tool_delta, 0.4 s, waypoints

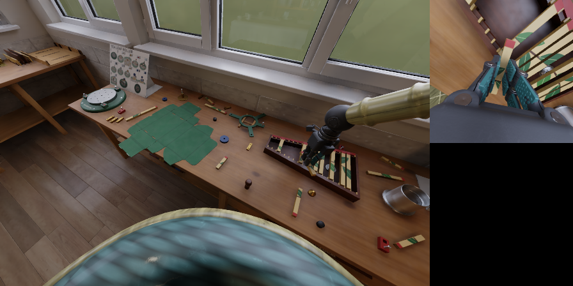R 417 563 391, 0 100 -2, 100 0 6, 16. Base. Head 15 49. Camera 1393, 0 76 65, 100 0 0

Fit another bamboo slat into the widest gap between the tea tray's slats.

R581496500500501550494 B500500501
